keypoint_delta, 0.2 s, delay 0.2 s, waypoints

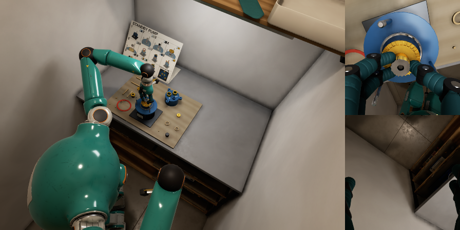R 55 787 183, 0 100 0, -16 0 99, 126, tips 0 -75 146, 12 74 147, -12 74 147. L -48 987 782, -1 100 0, 64 0 -77, 16, tips 0 16 145, 12 -17 146, -12 -16 146. Base. Camera 1145, 9 82 57, 99 -11 0

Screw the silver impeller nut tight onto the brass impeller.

R500500500 L497500501474500507531500492t500488495i500510497m500508497 B500500500
